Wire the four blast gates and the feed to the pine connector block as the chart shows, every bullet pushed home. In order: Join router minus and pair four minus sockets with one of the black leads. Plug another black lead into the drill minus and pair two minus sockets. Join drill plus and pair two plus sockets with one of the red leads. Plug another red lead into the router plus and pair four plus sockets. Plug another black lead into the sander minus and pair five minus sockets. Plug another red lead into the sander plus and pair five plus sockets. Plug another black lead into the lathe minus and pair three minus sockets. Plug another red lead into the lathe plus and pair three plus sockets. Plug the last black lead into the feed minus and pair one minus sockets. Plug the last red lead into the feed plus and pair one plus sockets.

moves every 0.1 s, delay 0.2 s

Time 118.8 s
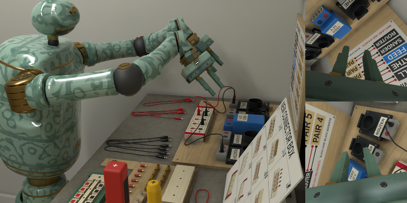C520 R557603547562568460422545457028e482578511 L562597603572566479569438538028e488588672

R515501461473487510500 L486502463511509493500
R513501464475488510500 L487501467510508494500
R510501471479490509500 L490501475509506495500
R506500484487494505500 L494500486505504497500
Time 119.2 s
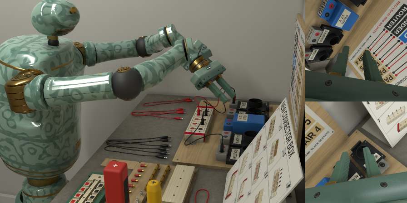C520 R563603529560560447430507429028e482579506 L555598586577561480564425516028e491587664

R502499495
L499500501500500500500
hold
L499499499
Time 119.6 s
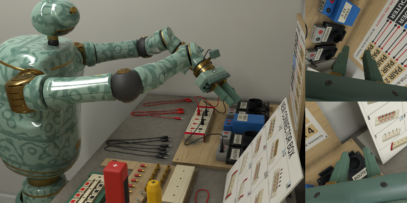C520 R564603526560558444432499427028e482580505 L555598584577560480563423512028e492586661

hold
Le499491502
R499499500 Le498483504
Le497483505
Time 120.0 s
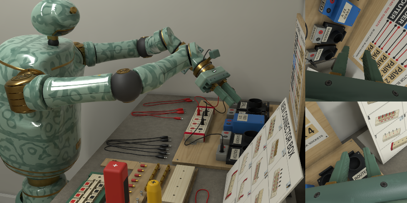C520 R564603526560558444432500427028e482580505 L555598584577560480563423512028e492585661

hold
hold
hold
hold
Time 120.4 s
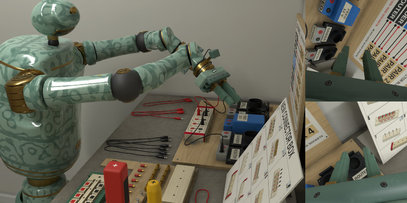C520 R564603526560558444432500427028e482580505 L554598584577560480563423512028e491581663

B500500502
B500499509
B499498519
B498498530
B497497540
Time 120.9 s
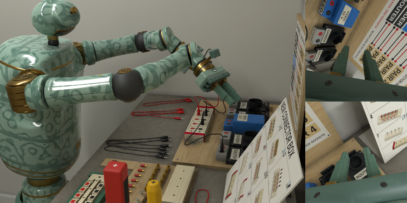C520 R566604532562558447435500424028e483580507 L554598590578560483562423515028e489581665

B497496550
B497496559
B496495566
B495494571
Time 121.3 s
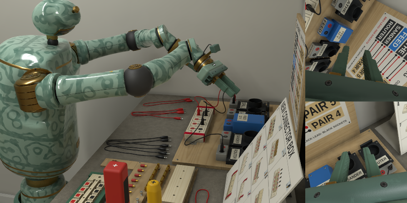C520 R569603555568558455446500416028e492580520 L550598611580560494560423523028e474581677

B495494576
B496494579
B496494581
B495494580
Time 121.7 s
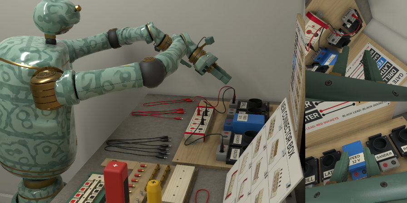C520 R568603594577558472465500406028e501580543 L537598644579560511553423535028e449581692

B495494580
B496494576
B496495570
B496495564
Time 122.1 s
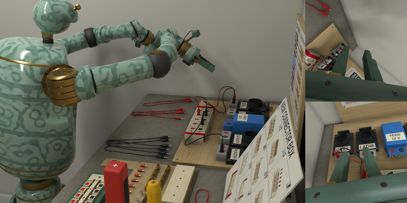C520 R558603633581558490488500401028e505580568 L516598675575560529543423547028e419581701

B496496556
B497496548
B498497539
B498498529
